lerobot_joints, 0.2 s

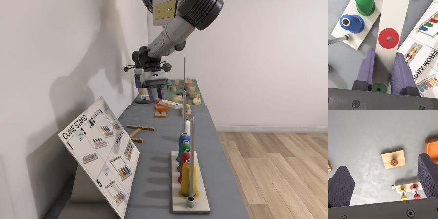R joints -48 24 -1 132 15 -82 51, 110 -300 211, 0 0 -100, -57 -82 0, 94. L joints 59 55 -114 128 40 -90 -5, 277 305 270, 2 40 -91, 100 -5 0, 25. Torso joints 675. Base. Camera 659 1133 497, -43 -86 -29, -89 45 -1
{"right_j1.pos": -48.4, "right_j2.pos": 23.5, "right_j3.pos": -1.1, "right_j4.pos": 132.4, "right_j5.pos": 14.8, "right_j6.pos": -81.8, "right_j7.pos": 51.0, "right_grip.pos": 100, "left_j1.pos": 59.4, "left_j2.pos": 54.6, "left_j3.pos": -114.2, "left_j4.pos": 127.5, "left_j5.pos": 40.0, "left_j6.pos": -90.1, "left_j7.pos": -4.8, "left_grip.pos": 27, "t1.pos": 674.9, "forward.pos": 0.0, "left.pos": 0.0, "turn_left.pos": 0.0}

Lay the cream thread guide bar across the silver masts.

{"right_j1.pos": -48.4, "right_j2.pos": 23.5, "right_j3.pos": -1.2, "right_j4.pos": 132.4, "right_j5.pos": 14.7, "right_j6.pos": -81.8, "right_j7.pos": 51.1, "right_grip.pos": 100, "left_j1.pos": 62.2, "left_j2.pos": 65.5, "left_j3.pos": -117.1, "left_j4.pos": 132.1, "left_j5.pos": 34.9, "left_j6.pos": -84.1, "left_j7.pos": -16.6, "left_grip.pos": 16, "t1.pos": 674.9, "forward.pos": 0.0, "left.pos": 0.0, "turn_left.pos": 0.0}
